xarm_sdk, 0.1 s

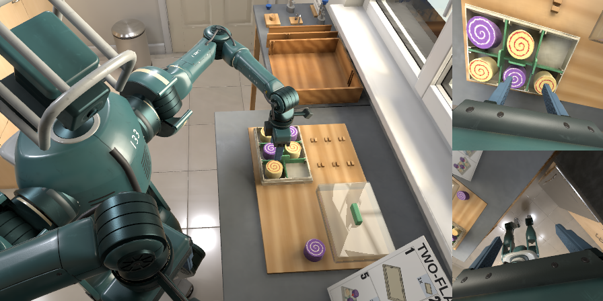R 378 -173 423, 0 0 -100, 0 -100 0, 110. L 305 437 86, -1 0 -100, 58 -82 0, 62. Base. Camera 541 -261 947, -33 55 -77, 86 52 0
right.set_servo_cartesian([378.0, -172.9, 422.6, -180.0, -0.1, 0.0])
right.set_gripper_position(850)
left.set_servo_cartesian([305.0, 437.3, 86.4, -179.8, 0.4, 35.2])
left.set_gripper_position(476)
base.move(0.0, 0.0, 0.0)

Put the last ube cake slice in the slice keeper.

right.set_servo_cartesian([378.9, -173.1, 422.3, -180.0, 0.0, 0.0])
left.set_servo_cartesian([342.8, 400.6, 91.6, -179.8, 0.4, 36.7])
left.set_gripper_position(554)
